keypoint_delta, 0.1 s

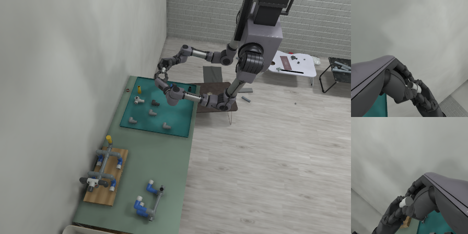R -47 1137 1201, -19 -3 -98, -97 -14 19, 20, tips 15 27 124, 22 63 125, 5 63 125, -12 41 56, -28 39 51. L -56 1135 1163, 13 0 99, 98 14 -12, 17, tips 14 -27 124, 22 -60 125, 5 -60 126, -12 -43 55, -28 -40 51. Base. Camera 1428, 2 82 57, 100 -3 0

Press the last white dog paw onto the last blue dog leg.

R500500500485498503514502497t502519494i499491497m500490496r500502499l500500500 L498502490516505498486501502t500508500i501490500m500489500r500501505l500501503
